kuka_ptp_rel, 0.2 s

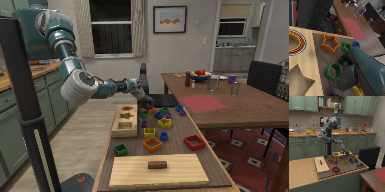R joints -19 51 -6 109 35 -43 17, 414 -322 67, 1 0 -100, 99 12 0, 26, tips 15 17 124, 15 74 125, 6 43 68, -10 40 60, -21 39 55. Torso joints 845. Base. Camera -205 -971 492, 65 68 -34, 72 -70 -2

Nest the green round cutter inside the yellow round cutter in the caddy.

PTP_REL {A1 -0.14, A2 -0.11, A3 0.85, A4 4.13, A5 -1.51, A6 -3.77, A7 2.37}
GRIP(11.6)
SET_middle({middle_x 0.0, middle_y 0.0, middle_z -1.2})
SET_ring({ring_x 0.1, ring_y -0.1, ring_z -1.0})
SET_little({little_x -0.6, little_y 0.2, little_z -1.5})
